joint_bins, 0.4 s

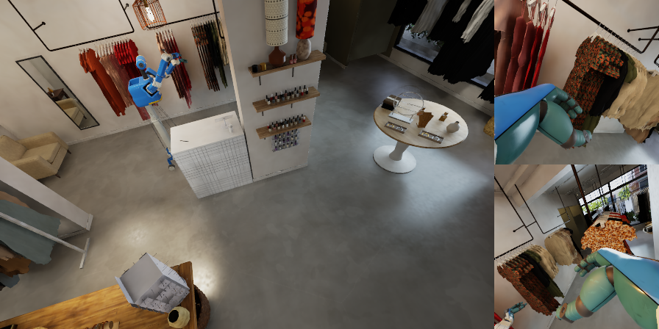R joints 113 82 -60 59 -45 79 -133, 546 -287 1869, 0 90 -43, 100 0 0, 74, tips 15 2 124, 21 92 126, 4 91 126. L joints 39 54 -8 115 5 -100 127, 646 402 1528, 91 2 -42, 2 -100 0, 37, tips 15 -21 124, 22 -73 126, 4 -73 125. Torso joints 935. Base. Camera 644 -3074 2783, 12 65 -75, 94 -32 -13

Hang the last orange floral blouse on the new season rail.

128 128 128 128 128 128 128 198 128 128 128 128 128 128 128 128 128 128 128 128 128 128 128 128 99 128 128 128 128 128 128 128 128 128 128 223 123 126
